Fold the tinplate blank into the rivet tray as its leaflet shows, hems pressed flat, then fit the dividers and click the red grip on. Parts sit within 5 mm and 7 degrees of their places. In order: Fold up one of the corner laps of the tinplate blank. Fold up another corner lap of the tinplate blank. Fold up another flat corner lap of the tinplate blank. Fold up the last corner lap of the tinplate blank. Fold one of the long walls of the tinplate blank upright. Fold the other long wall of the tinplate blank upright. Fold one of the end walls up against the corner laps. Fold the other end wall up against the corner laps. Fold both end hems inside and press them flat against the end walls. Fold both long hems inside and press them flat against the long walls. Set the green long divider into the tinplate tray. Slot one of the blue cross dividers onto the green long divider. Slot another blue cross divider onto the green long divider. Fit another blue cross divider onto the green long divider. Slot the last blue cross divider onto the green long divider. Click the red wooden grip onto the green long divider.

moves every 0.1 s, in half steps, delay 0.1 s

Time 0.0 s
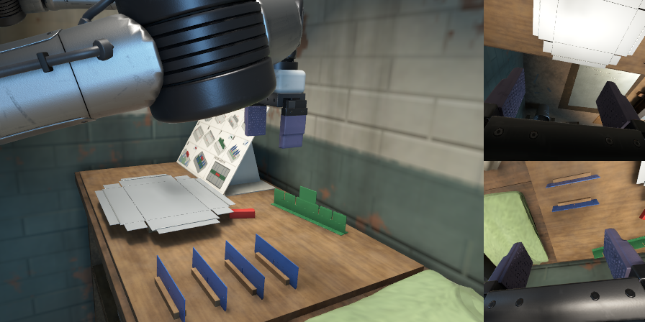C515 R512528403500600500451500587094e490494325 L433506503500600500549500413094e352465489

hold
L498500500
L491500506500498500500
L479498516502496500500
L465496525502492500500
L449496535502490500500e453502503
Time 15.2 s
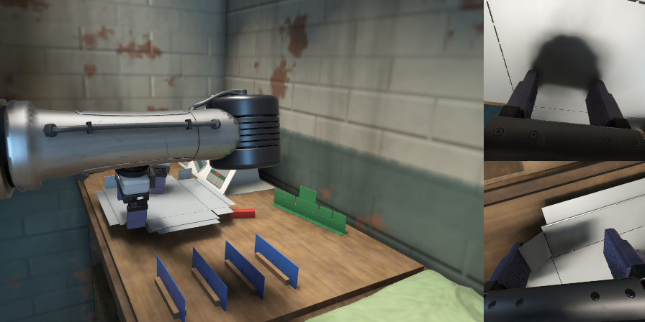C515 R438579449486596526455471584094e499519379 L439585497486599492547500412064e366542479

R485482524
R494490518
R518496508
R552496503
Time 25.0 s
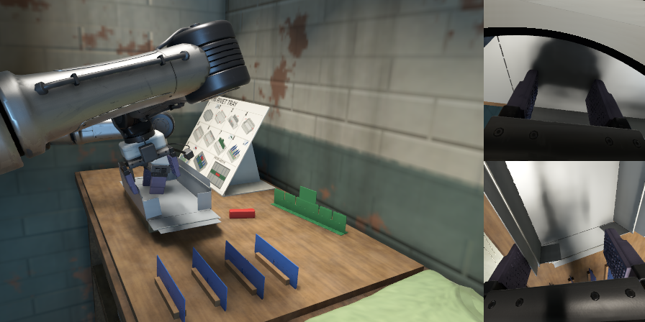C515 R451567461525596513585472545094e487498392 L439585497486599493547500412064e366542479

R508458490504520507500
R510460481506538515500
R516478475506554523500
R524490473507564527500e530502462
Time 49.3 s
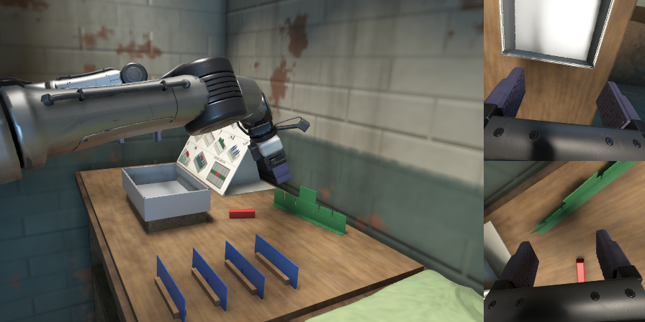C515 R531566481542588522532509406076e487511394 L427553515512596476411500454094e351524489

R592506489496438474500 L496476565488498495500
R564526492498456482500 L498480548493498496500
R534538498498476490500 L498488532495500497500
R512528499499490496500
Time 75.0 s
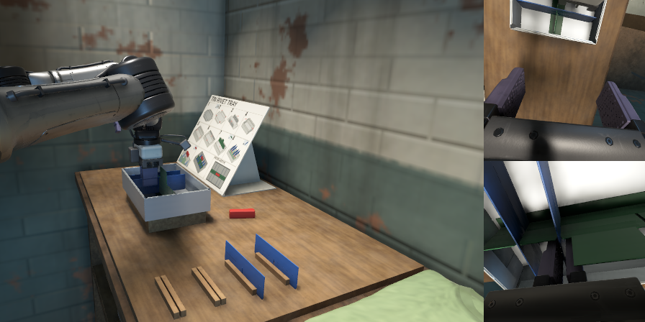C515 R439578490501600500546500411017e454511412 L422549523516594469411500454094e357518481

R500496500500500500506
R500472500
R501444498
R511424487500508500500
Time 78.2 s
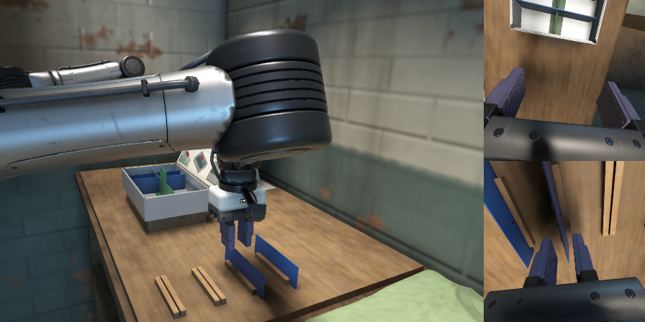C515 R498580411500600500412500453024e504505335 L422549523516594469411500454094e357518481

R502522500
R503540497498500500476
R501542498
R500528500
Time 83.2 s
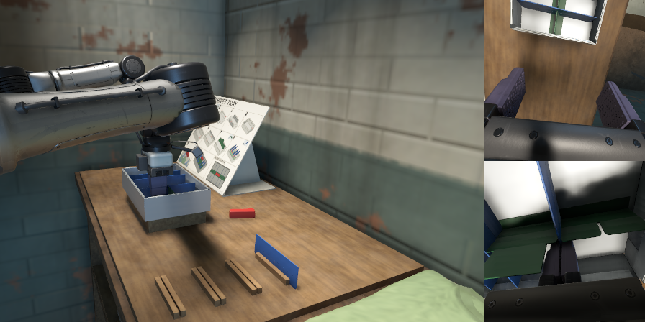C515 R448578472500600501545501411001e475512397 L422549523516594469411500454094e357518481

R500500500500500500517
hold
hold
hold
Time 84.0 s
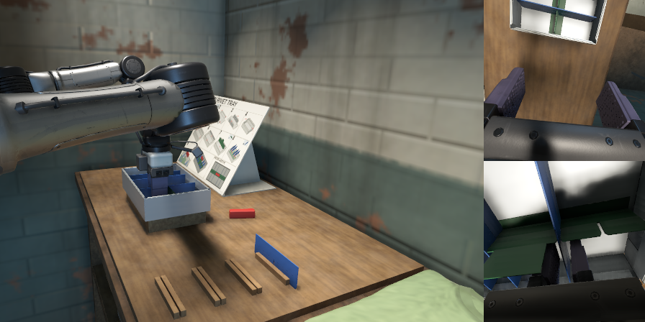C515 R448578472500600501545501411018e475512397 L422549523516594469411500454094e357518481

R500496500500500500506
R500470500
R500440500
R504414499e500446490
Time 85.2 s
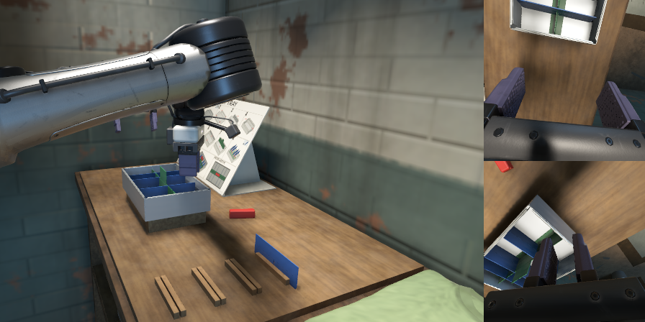C515 R476559450500600501482501402024e492498371 L422548523516594469411500454094e357518481

R603500418498568500500e539494410
R603500418500570500500e533494411
R603500418500570500500
R601500419498570500500
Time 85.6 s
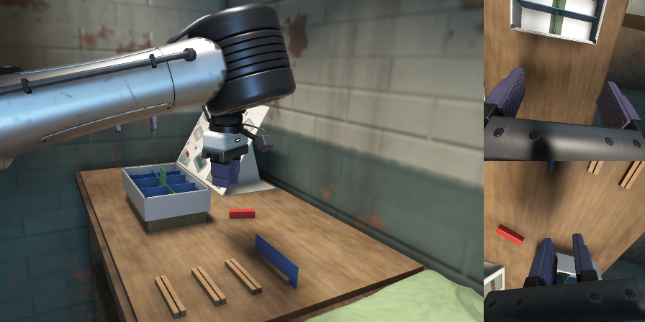C515 R497559433500600501437501422024e499497352 L422549523516594469411500454094e357518481

R596504424498566500500
R578518439500552500500
R553536458500536500500
R526562479500518498500
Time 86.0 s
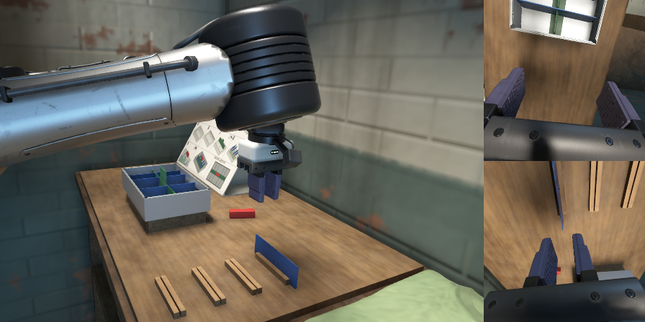C515 R513563420500600500413500451024e503501340 L422549523516594469411500454094e357518481

R507580494
R498584500e502526518
R498570500e501522514
R500540500
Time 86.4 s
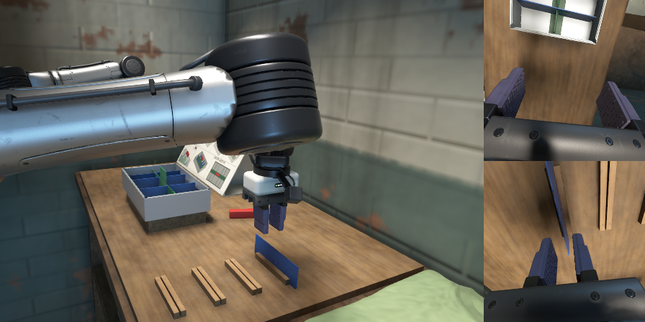C515 R514578419501600500411500454024e503506342 L422549523516594469411500454094e357518481

hold
R500500502
hold
R500504500
R500520500
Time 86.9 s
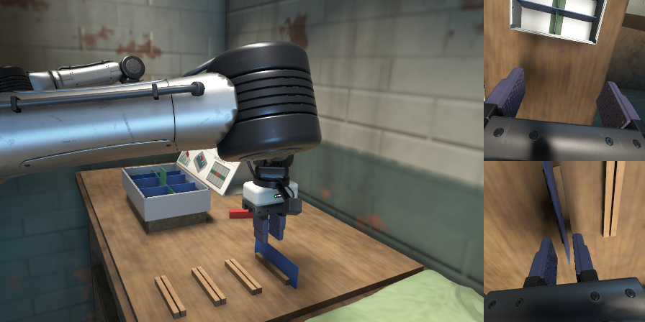C515 R514580419501600500411501453024e503507343 L422549523516594469411500454094e357518481

R500536502500498502476
R500538502
R500528502
R500514500
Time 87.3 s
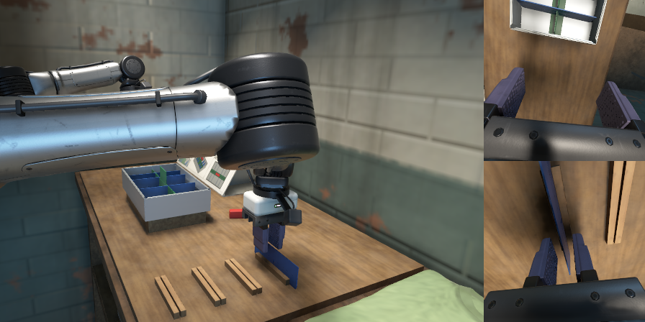C515 R514587419500600500412500453024e504511344 L422549523516594469411500454094e357518481

hold
hold
hold
hold
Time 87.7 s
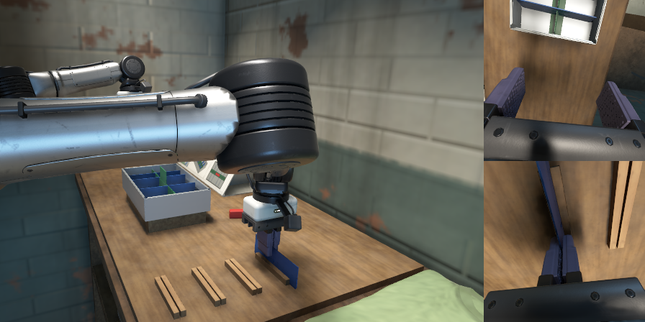C515 R514588419500600500412500453001e504511344 L422549523516594469411500454094e357518481

hold
R502482500
R502462500
R500428502
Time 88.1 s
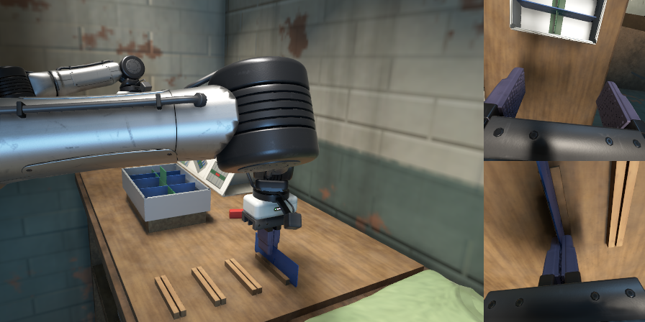C515 R514584419500600500412500453001e504509343 L422549523516594469411500454094e357518481

R493404506500496500500
R472394519500480500500
R449406535498462500500e487452522
R423438554500446500500e484462543
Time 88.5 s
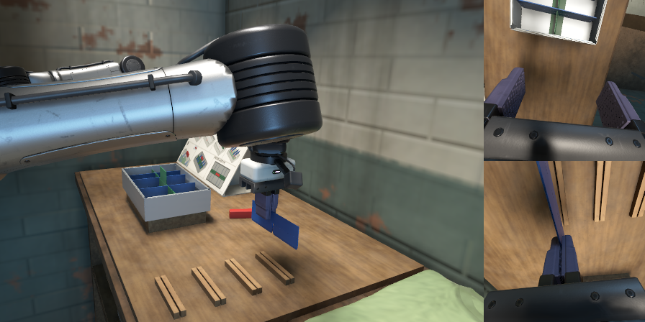C515 R509564423500600500419500441001e502501343 L422549523516594469411500454094e357518481

R409472564500436500500e482478560
R399494567500430500500
R400498569500428500500
R400500569500428500500
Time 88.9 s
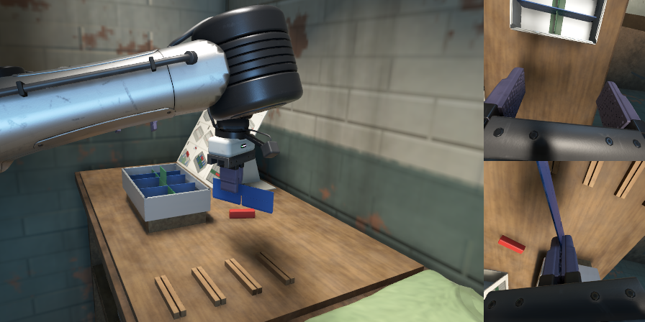C515 R490561437500600500456500410001e498498357 L422549523516594469411500454094e357518481

R402500568500428500500
R400500569500428500500
R400500569500428500500
R402500568500428502500e453502582
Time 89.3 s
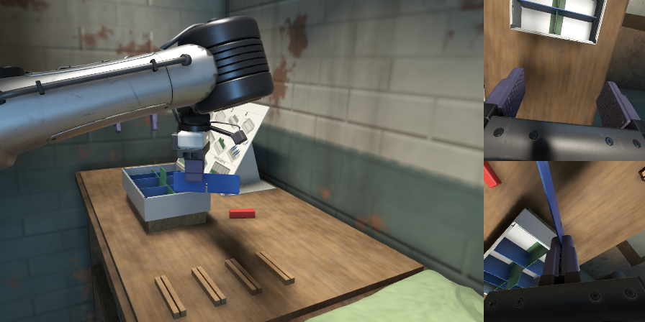C515 R469561451500600500506500400001e491499374 L422549523516594469411500454094e357518481

R407502565500432502500
R426510552500448500500
R451518533500464500500
R477516514500482500500
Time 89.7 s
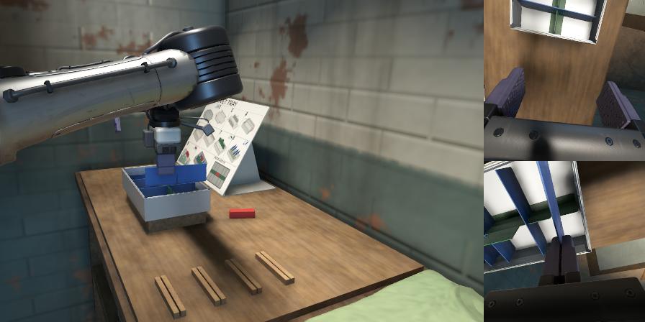C515 R454562461500600499541499409001e484500385 L422548523516594469411500454094e357518481

hold
R500500500
hold
R500500502
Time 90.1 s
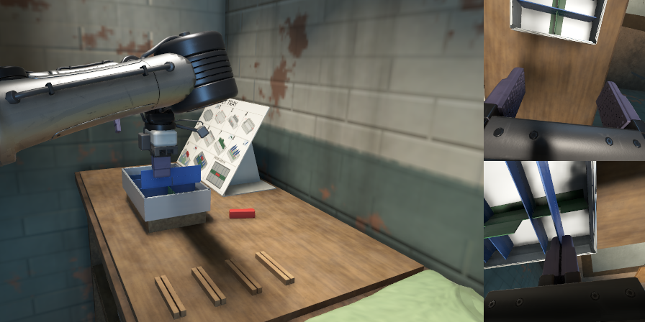C515 R453564462500600499546499411001e482501388 L422549523516594469411500454094e357518481

R502500501502500501500
R503504503
R502514501
R500524502
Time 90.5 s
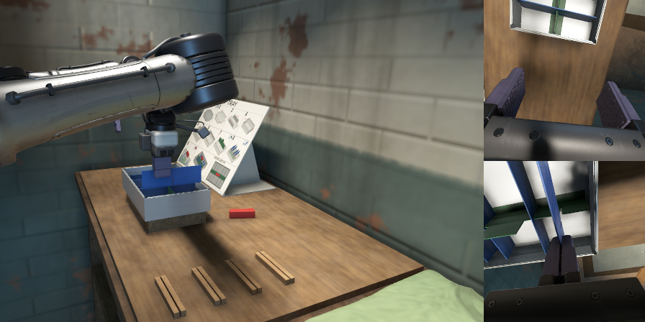C515 R453565463499600500546501411001e482502388 L422549523516594469411500454094e357518481

R500530500
R500534500
R500540500
R500544500
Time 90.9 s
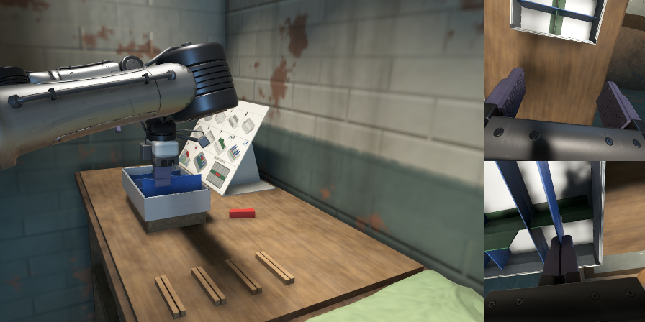C515 R453572463499600500546501411001e482506389 L422549523516594469411500454094e357518481

R500542500
R500532500
R500518500
hold
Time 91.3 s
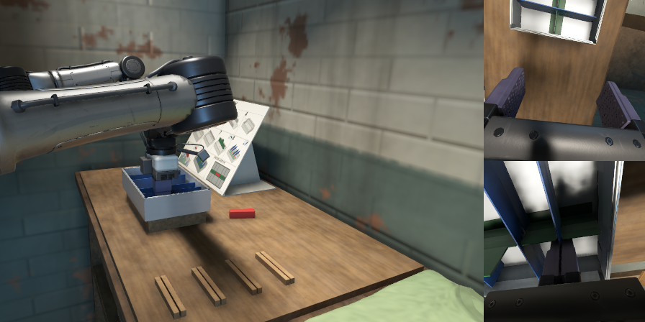C515 R453578463499600500546501411001e482509390 L422549523516594469411500454094e357518481

hold
hold
hold
hold
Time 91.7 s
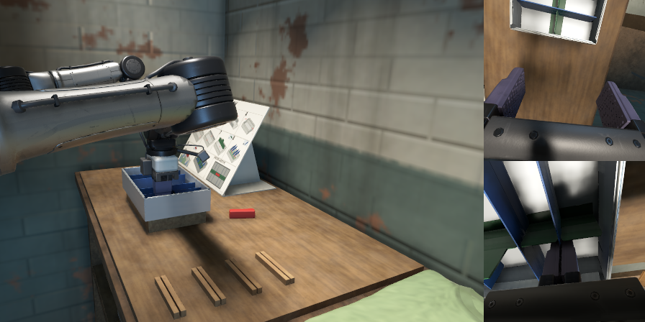C515 R453578463499600500546501411001e482510390 L422549523516594469411500454094e357518481

hold
R500500500500500500517
hold
hold
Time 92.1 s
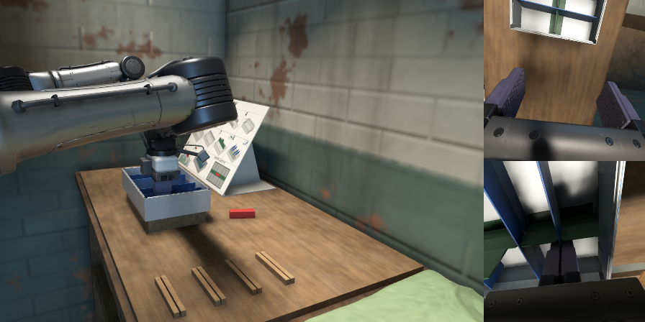C515 R453578463499600500546501411001e482510390 L422549523516594469411500454094e357518481

hold
hold
hold
R500490500500500500518
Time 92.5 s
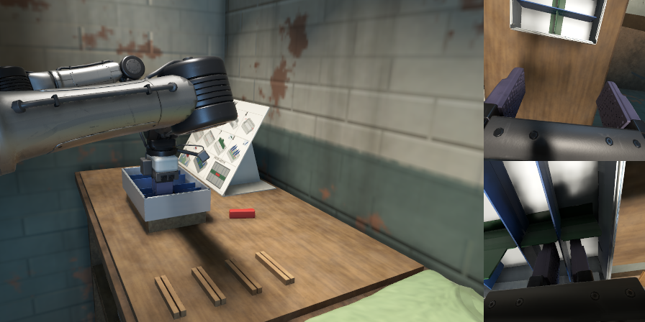C515 R453578463499600500546501411018e482510390 L422549523516594469411500454094e357518481

R502460500
R516438504500504500500
R551442514500510500500
R586462524500518500500
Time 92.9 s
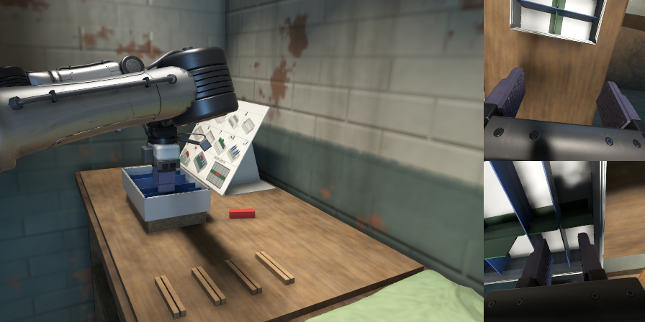C515 R455570463499600500544501410036e483506389 L422549523516594469411500454094e357518481

R613484531500524500500
R624498535500526498500
R627510536500526498500
R622524533500526500500
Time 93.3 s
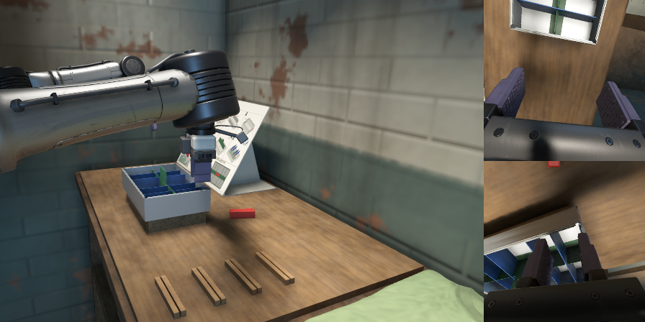C515 R482567471500600500526500404036e482509390 L422549523516594469411500454094e357518481

R606550529500522500500
R587570526500518498500
R558578516500512498500
R532572511501508498500
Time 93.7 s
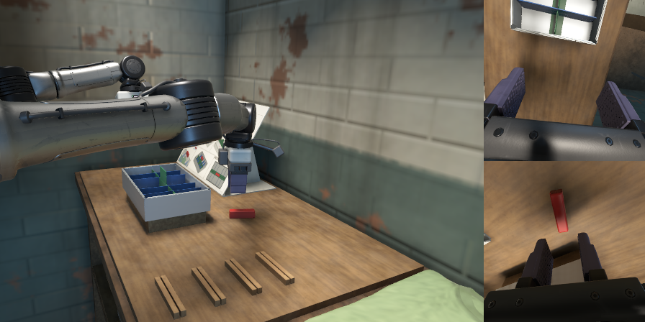C515 R500579475499600500513500401036e475521399 L422549523516594469411500454094e357518481

R514546505
hold
R502502501
hold
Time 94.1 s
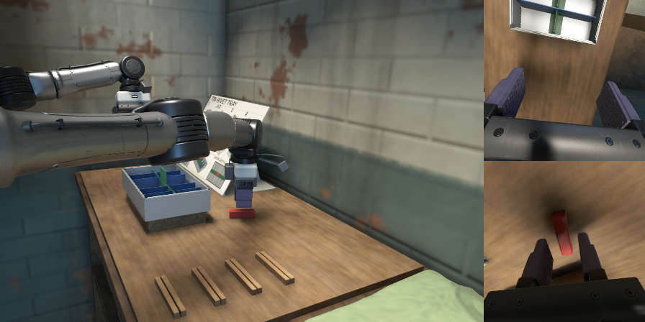C515 R502585476500600501512501401036e472525401 L422549523516594469411500454094e357518481

hold
hold
hold
R500526500
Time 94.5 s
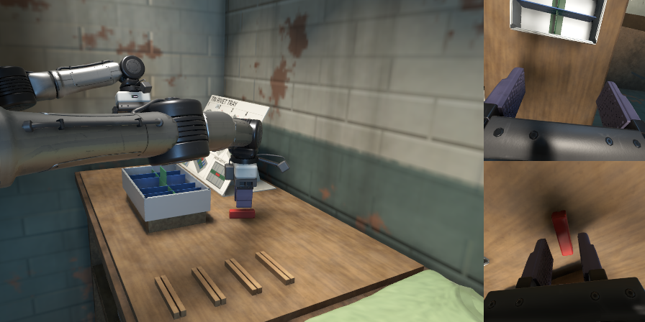C515 R502585476500600501512500401036e472526401 L422549523516594469411500454094e357518481

R498550500498498500464
R496552499
R496532501
hold
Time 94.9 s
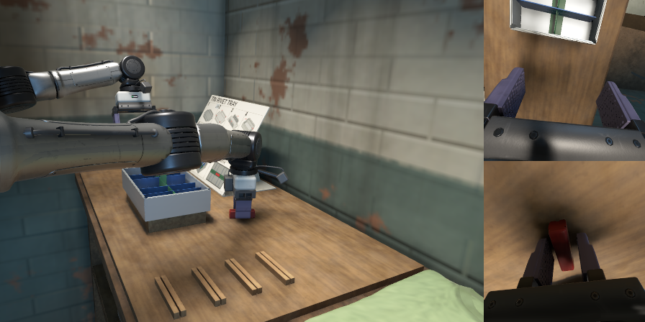C515 R501593476500600500513500401024e468532403 L422549523516594469411500454094e357518481

R502504500
hold
R500500500
hold
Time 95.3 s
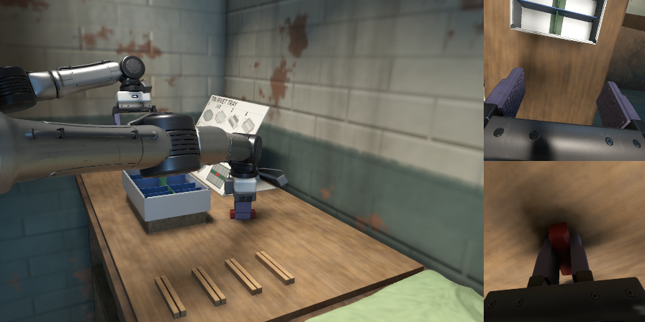C515 R502594476500600500512500401017e468532403 L422549523516594469411500454094e357518481

hold
hold
R500482500
R500458500
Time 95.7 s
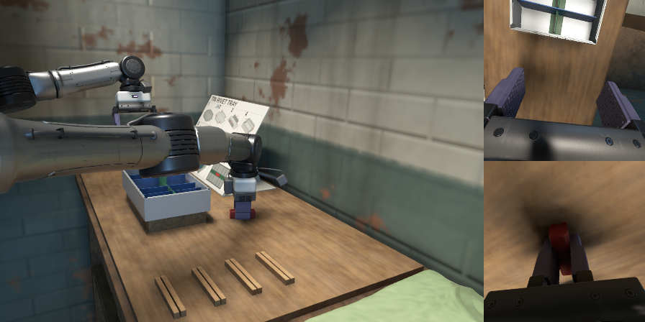C515 R502594476500600500513500401017e468532403 L422549523516594469411500454094e357518481

R502420500
R500392500500498500500
R494378501500492500500
R480386503500480500500
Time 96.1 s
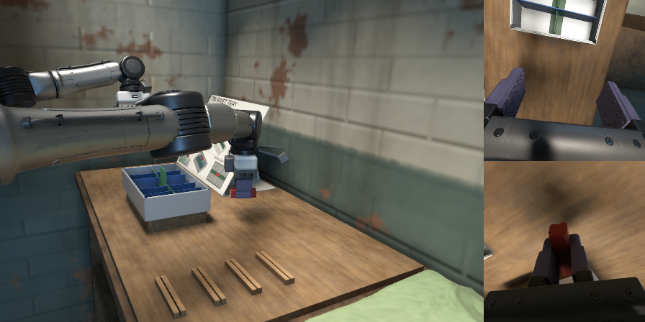C515 R501573476500600500515500401017e474519399 L422549523516594469411500454094e357518481

R458422506500458502500
R438460507500438502500
R428490510498426500500e499478494
R426498510500424500500
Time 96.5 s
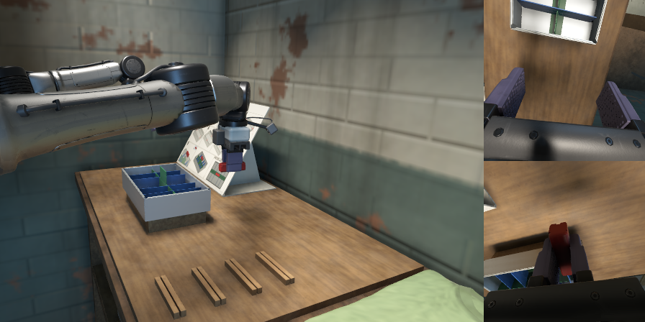C515 R490562478500600500552500414017e475511397 L422549523516594469411500454094e357518481

R427502512500424500500
R428502510500424500500
R428500510500424500500
R428502510500424500500
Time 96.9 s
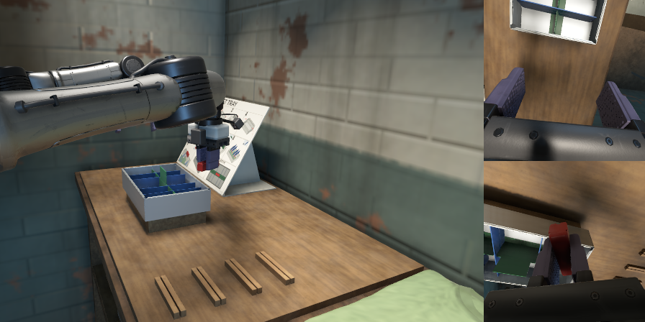C515 R475562480501600500589499454017e474509399 L422549523516594469411500454094e357518481

R427502512500422502500
R427502512499422502500
R428500510498424500500
R430500509500426500500
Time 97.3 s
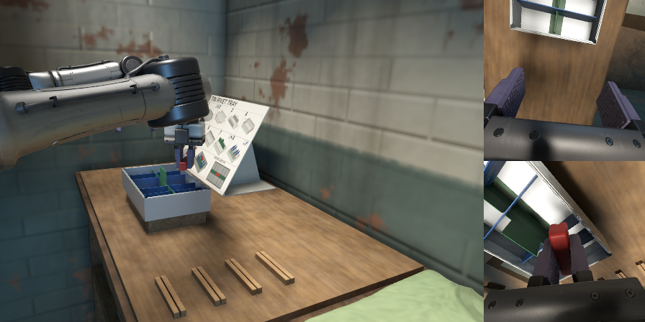C515 R460563482500600499600500507017e470509402 L422549523516594469411500454094e357518481

R436502508500434500500
R448502507500446500500
R468500506500466500500
R490500502
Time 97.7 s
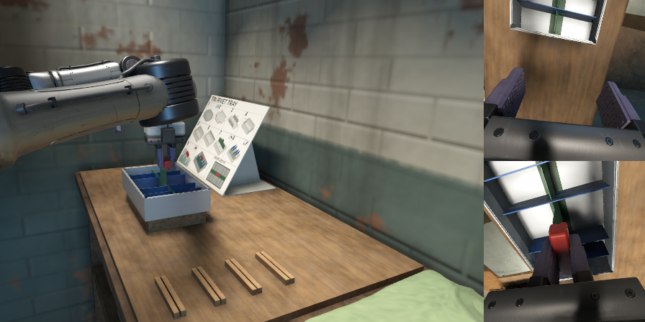C515 R450563484500600500590500543017e467510404 L422549523516594469411500454094e357518481

hold
hold
R500508498
R500518498
